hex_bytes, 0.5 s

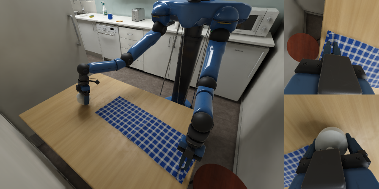R -419 605 688, -21 96 -17, -62 0 78, 89. L 174 602 242, -21 93 -31, -83 0 56, 12. Camera 1402, -1 64 77, 100 1 0

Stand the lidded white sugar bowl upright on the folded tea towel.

7ED7DF7F180080080029280B8047D1800800800E04
